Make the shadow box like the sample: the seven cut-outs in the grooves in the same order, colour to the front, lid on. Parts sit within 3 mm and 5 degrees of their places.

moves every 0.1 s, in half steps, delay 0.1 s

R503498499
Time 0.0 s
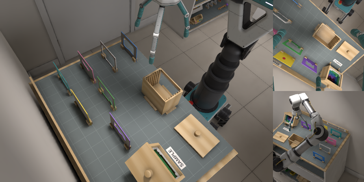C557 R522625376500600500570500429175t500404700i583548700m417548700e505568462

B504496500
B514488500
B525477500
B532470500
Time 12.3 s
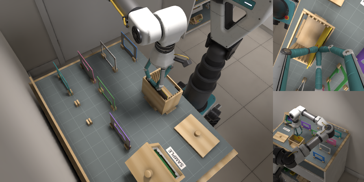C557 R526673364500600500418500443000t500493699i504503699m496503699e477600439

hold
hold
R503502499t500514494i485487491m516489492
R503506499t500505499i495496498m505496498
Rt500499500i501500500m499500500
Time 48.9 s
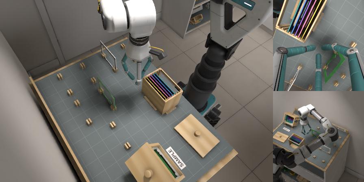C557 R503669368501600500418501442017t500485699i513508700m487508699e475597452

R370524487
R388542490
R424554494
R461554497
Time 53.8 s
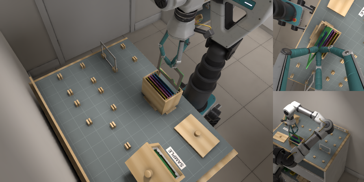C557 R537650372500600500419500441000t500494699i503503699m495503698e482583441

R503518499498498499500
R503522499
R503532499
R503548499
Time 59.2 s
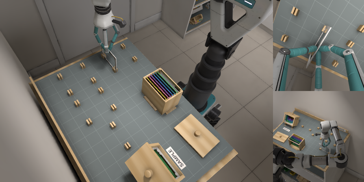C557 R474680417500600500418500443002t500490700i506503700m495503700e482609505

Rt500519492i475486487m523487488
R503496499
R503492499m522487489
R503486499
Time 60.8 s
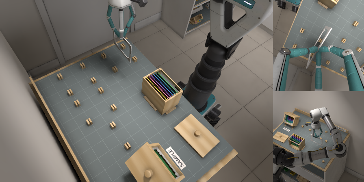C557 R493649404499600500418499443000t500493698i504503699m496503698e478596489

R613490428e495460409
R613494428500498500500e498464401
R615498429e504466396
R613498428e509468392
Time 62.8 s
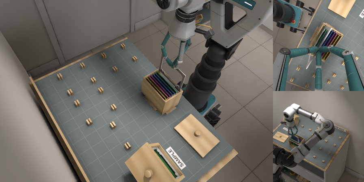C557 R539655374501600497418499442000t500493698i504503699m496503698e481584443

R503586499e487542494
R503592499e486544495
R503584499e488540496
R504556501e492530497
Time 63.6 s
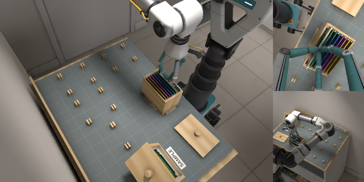C557 R539675374501600497418499442000t500493698i504503699m496503698e479592440

hold
R503502499t500509497i488493495m511493495
R503506499t500499500i500500501m500500501
Ri501500500m499500500
Rt500499500i501501500m499501500
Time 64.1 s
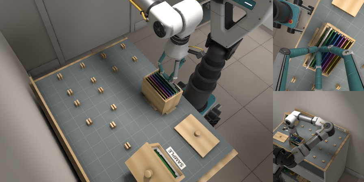C557 R539675374501600497418499442001t500491699i505503700m495503699e479592440

R503496499t500499499i501501499m499501499
R503490499t500498499i502501499m498501499
R506476495t500490500i509505500m491504500
R511464484499498502500t500485501i514508500m486507500
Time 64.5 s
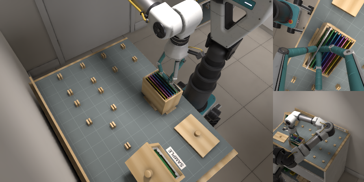C557 R539675374501600497418499442004t500489698i506504699m494504699e479592440

R529462455t500486501i514508500m486508501
R547468425502496501500t500494501
R562482400
R570492385503496500500e557492379
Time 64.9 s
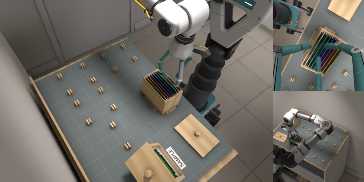C557 R542670368500600497419498441038t500473699i521513699m478512699e482589434

R572498382
R572500382500496500500
R571504384500496500500
R570514385500496500500
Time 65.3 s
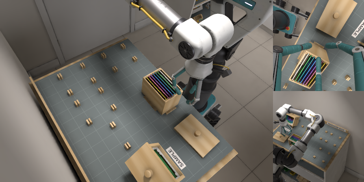C557 R553669349500600499420500440039t500474699i522514699m478513699e492588413

R562540397500496500500
R553568413
R538596439499496502500e542552444
R525606461e530554457
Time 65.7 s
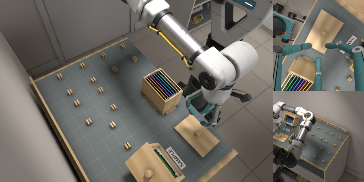C557 R564675331500600500422500438039t500474699i522514699m478513699e504593396

R511594484
R506572495
R504542501
R502520501500500500500
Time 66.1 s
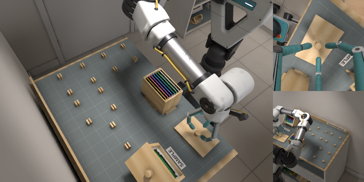C557 R567691326500600500423500437039t500474699i522514699m478513699e508601391

hold
hold
hold
hold
R504516501t500503500i498498500m502499500
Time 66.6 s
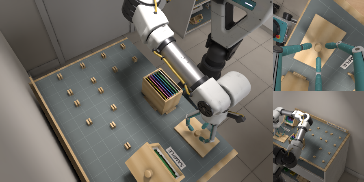C557 R566693326500600500423500437039t500474699i522514699m478513699e508603390

R503534502t500505500i497497500m504497500
R503534502t500505500i497497500
R502520501t500505500i496498500m504498500
Rt500505500i496498500m504498500
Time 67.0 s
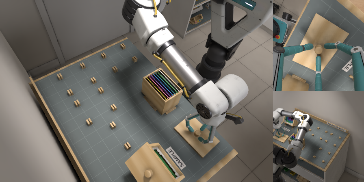C557 R567698326500600500423500437031t500479699i520511699m481511699e508605390

Rt500505500i496498500m504498500
Rt500505500i496498500m504498500
Rt500505500i496498500m504498500
Rt500505500i496498500m504498500
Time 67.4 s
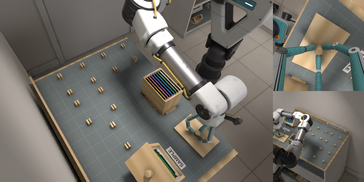C557 R567698326500600500423500437020t500485700i515509699m485508699e508605390

Rt500503499i496498499m504497499
Rt500509496i488493495m512492495
Rt500515493i481488491m519488491
R503498499t500516494i480488491m521488491
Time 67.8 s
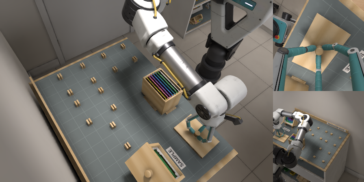C557 R567698326500600500423500437016t500487699i514508699m487508699e508605390

R503494499
R503488499
R503476499
R502454501
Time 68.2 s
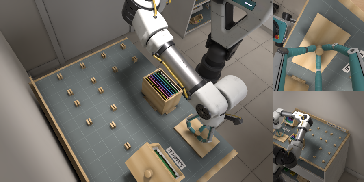C557 R567698326500600500423500437015t500488698i513508699m487507699e508605390

R502428501
R497400508
R490384518500502500500
R474382538
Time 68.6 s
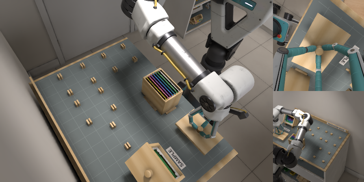C557 R566686327500600500422500437015t500488698i513508699m487507699e507600391

R460392557500504500500
R444414578500504500500e442452579
R433438590502504501500e433464592
R423464600502504501500e428478603
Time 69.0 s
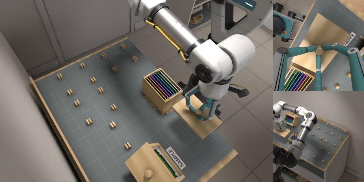C557 R559668336500600499421499438015t500488698i513508699m487507699e501590401

R421482603502504501500t500514495i481487491m521490491e429490609
R420490605502504501500e430502615
R421496606503504499500e438506618
R426502600503504499500
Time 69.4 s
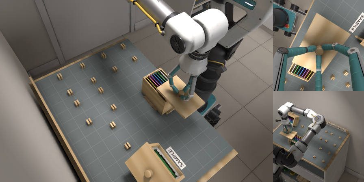C557 R545665354500600499420499440015t500488698i514508699m488508699e489587419

R433508590503504499500i479488491
R452518566
R470524543502502501500
R489520519
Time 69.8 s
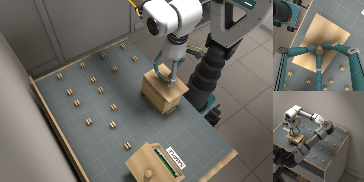C557 R534667368500600499419500442015t500488698i514508699m488508699e480590437

hold
hold
hold
hold
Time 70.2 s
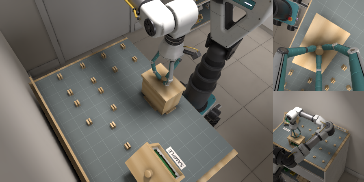C557 R533669369500600500419500442015t500488698i514508699m488508699e479591440

R504502501499502502500
R505508503
R505514503
R503516502499502502500i479489491m520488491
R504514501
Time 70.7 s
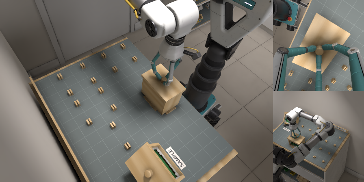C557 R533671370499600500418499443015t500488698i514508699m488508699e479592440

R504512501
R504510501
R503508499
hold
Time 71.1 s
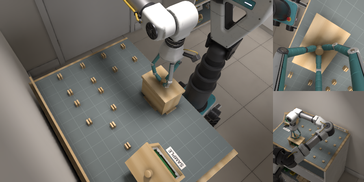C557 R533673370499600499418499443015t500488698i514508699m488508699e479593439

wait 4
R503500499
hold
hold
Rt500507498i489494496m510494496
R503498499t500500501i500500501m500500501
Rt500499500i501500500m499500500
Rt500499500i501501500m499501500
R503498499t500498499i501501499m499501499
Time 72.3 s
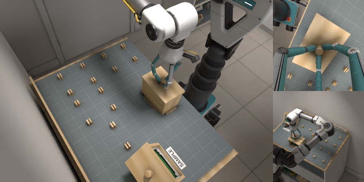C557 R533674370499600499418499443019t500486699i515509699m486508699e479593439

R503494499t500498500i502501500m498501500
R503482499t500490500i507504500m493504500
R502466501t500485500i512507500m488507500e501482513
R499438504t500482500i515509500m485508500e502470521
R495412511t500484500i514508500m485508500e503462531
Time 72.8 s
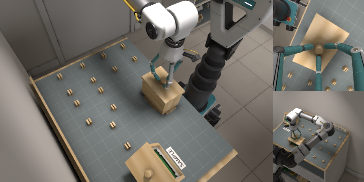C557 R533672370499600499418499443037t500475699i522513699m479513699e479592439

R479398527e498464555
R460396547e495468581
R443414568
R436432578
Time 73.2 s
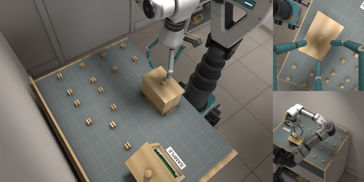C557 R529657373499600499418498443068t500460699i536521699m465520699e479586447

R445454569
R456470552500500500500
R475482529
R491492513
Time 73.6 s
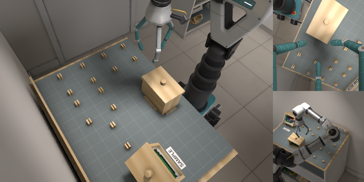C557 R519647386499600498418498443069t500459699i536521699m464521699e478586465

hold
hold
hold
hold
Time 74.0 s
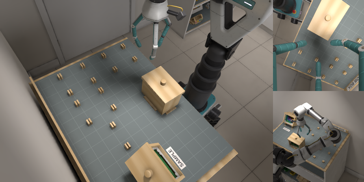C557 R518647387499600499418499443069t500459699i536521699m464521699e478586465

hold
hold
hold
hold
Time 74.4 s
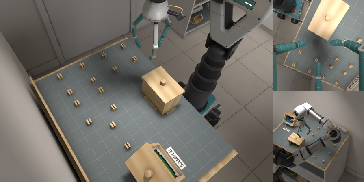C557 R518647387499600499418499443069t500459699i536521699m464521699e478586465

hold
hold
hold
hold
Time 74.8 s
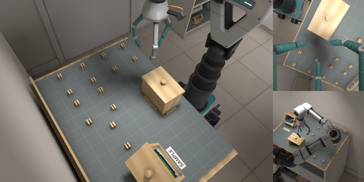C557 R518647387499600499418499443069t500459699i536521699m464521699e478586465

done
